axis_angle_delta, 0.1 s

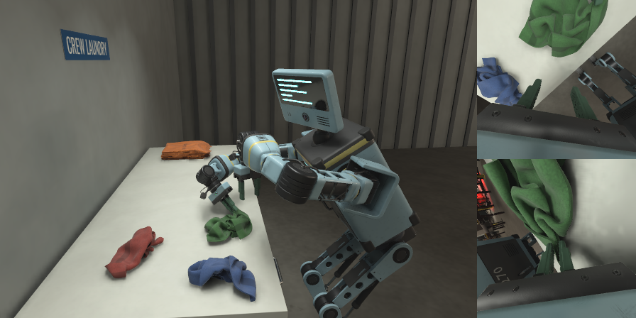R 501 -84 834, -59 38 -71, 60 -38 -70, 11. L 451 134 1001, 0 0 -100, -87 -49 0, 58. Base. Camera 571 1252 1489, -7 -95 -29, -100 8 -2

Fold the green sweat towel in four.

right position: 0.4 -0.2 -0.4; gripper: 0.5
left position: 0.0 0.0 0.0
base: 0.0 0.0 0.0
